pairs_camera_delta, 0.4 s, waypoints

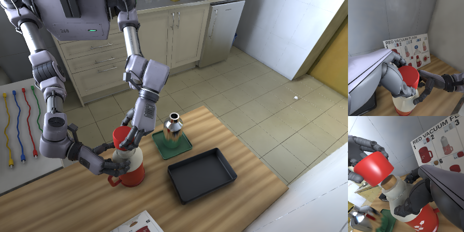R -185 141 658, 78 -5 62, 49 67 -56, 76, tips 16 1 124, 24 87 125, 5 96 125, -11 41 61, -27 38 56. L -160 64 587, -64 63 44, -28 -72 63, 58, tips 15 -9 125, 24 -81 126, 5 -82 125, -12 -42 56, -28 -39 52. Base. Camera 776, 7 -67 -74

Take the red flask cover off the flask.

R: position x=+0 y=+1 z=+3 rotation rx=+0.0 ry=-0.1 rz=+0.1 grip=-15 thumb thumb_x=-4 thumb_y=+8 thumb_z=+0 index index_x=+0 index_y=-3 index_z=+0 middle middle_x=+0 middle_y=-4 middle_z=+0 ring ring_x=+0 ring_y=+0 ring_z=+0 little little_x=+0 little_y=+0 little_z=+1 | L: position x=+0 y=-6 z=-6 rotation rx=-0.1 ry=+0.0 rz=+0.0 grip=-15 thumb thumb_x=+3 thumb_y=-32 thumb_z=-6 index index_x=-1 index_y=+16 index_z=-2 middle middle_x=+0 middle_y=+16 middle_z=-4 ring ring_x=+0 ring_y=-1 ring_z=+0 little little_x=+0 little_y=-1 little_z=-1
